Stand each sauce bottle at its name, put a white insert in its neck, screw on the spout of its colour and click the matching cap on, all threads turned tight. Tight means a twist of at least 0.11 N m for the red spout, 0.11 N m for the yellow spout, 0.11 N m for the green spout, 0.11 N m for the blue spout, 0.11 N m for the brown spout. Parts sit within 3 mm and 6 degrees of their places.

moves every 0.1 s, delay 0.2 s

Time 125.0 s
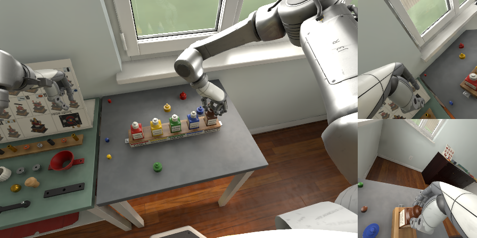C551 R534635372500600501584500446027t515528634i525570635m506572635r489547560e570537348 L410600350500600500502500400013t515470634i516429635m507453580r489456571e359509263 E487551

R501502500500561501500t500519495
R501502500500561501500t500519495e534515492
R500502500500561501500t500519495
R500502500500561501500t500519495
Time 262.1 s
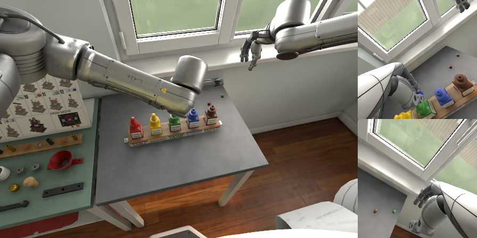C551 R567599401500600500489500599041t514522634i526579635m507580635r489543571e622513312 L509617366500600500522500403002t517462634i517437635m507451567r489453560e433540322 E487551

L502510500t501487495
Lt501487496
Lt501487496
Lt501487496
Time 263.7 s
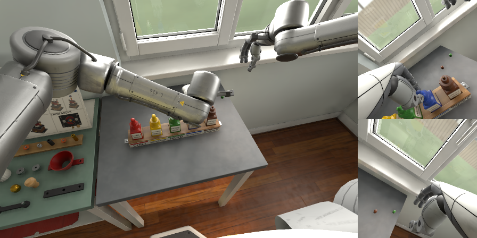C551 R567600401500600500489500599041t514522634i526579635m507580635r489543571e622514312 L514627367500600500522500403002t516462634i517437635m507451567r489453560e436547323 E487551

L499501499t500500499i500500501
Lt500501500i500499500
hold
Lt500501500i500499499
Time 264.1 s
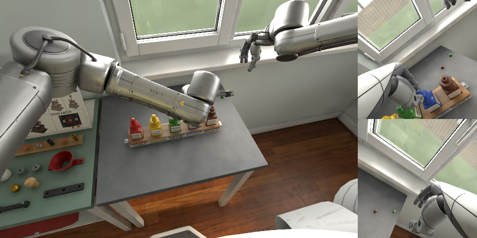C551 R567600401500600500489500599041t514522634i526579635m507580635r489543571e622514312 L514628367500600500522500403004t516463634i517436636m507451567r489453560e436548323 E487551

hold
Lt499503500i499496500
hold
L500495499i500498500m500500502r500501502
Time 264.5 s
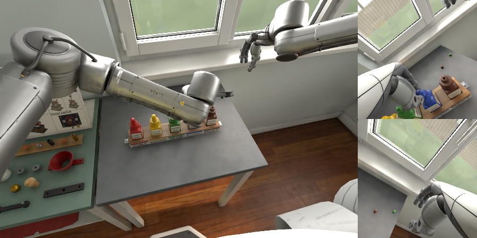C551 R567600401500600500489500599041t514522634i526579635m507580635r489543571e622514312 L514628367500600500522500403006t516464634i517435635m507451567r489453560e436548323 E487551

L500490499m500501505r500502506
L499486499t500501500m500503506r500503507
L499486499t500499500m499501511r500502509
L499489499t501495500i500503500
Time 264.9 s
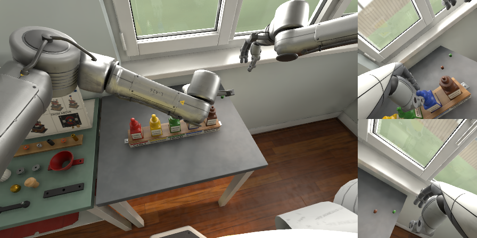C551 R567600401500600500489500599041t514522634i526579635m507580635r489543571e622514312 L514626367500600500522500403009t516467634i517432635m507452571r489455564e436546323 E487551

L499494500i500504500
Lt501495500
L499500499t501496500i500504500
Lt500496500i500504500
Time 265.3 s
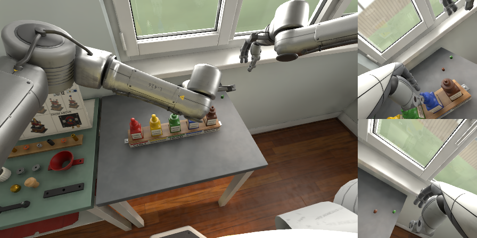C551 R567600401500600500489500599041t514522634i526579635m507580635r489543571e622514312 L514622367500600500522500403003t516463634i517435635m507453580r489456572e436545323 E487551

L499501498t500496500i500504500
L499501499t501496500i501504500
L499501499t501496500i501504500
L500501499t501496500i501504500
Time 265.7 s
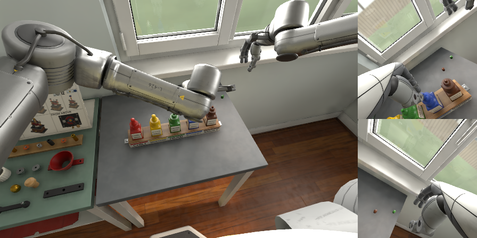C551 R567600401500600500489500599041t514522634i526579635m507580635r489543571e622514312 L514623367500600500522500403000t517458634i517439635m507453580r489456572e436545323 E487551

L500501499t500499500i500504500
L499503499t501488495i502513495m500500498r500500498e504501501
L499506498t501487496i502513495m500500497r500500497
L499509498t501486495i502513495m500500496r500500497
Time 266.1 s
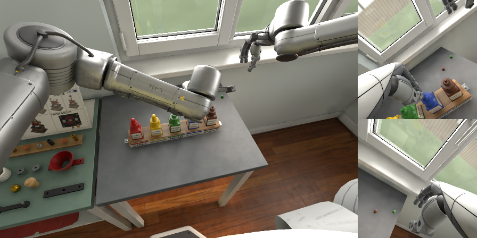C551 R567600401500600500489500599041t514522634i526579635m507580635r489543571e622514312 L514624367500600500522500403000t517456635i518442636m506453580r489456572e436545323 E487551

L499512499t501485495i502513495m500500497r500500497
L499515499t502485494i503515494m500500497
L499517499t502484494i503516493r500499498
L499518500t502483494i503517493
